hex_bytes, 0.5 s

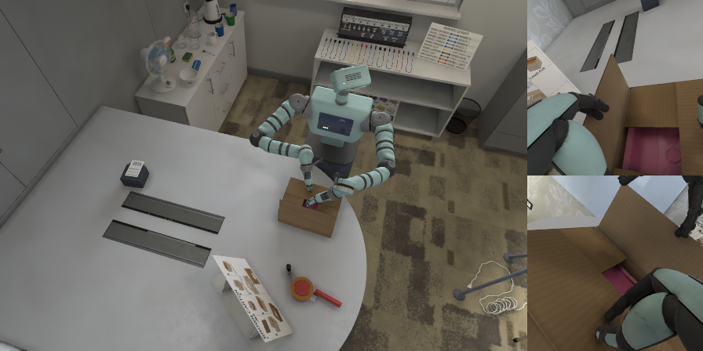R 228 1570 1002, 20 98 -9, -11 -7 -99, 1, tips 13 29 104, 13 51 106, 5 36 62. L 245 1475 877, 0 95 31, 94 -10 31, 81, tips 13 22 97, 18 -100 97, 4 -100 99. Base. Camera 2758, -1 82 57, 100 2 0

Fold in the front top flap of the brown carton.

800800800800800800F377FB7F08068008008008008008006FF85F6C187D8883710008008008008008008008017F67F4800800800
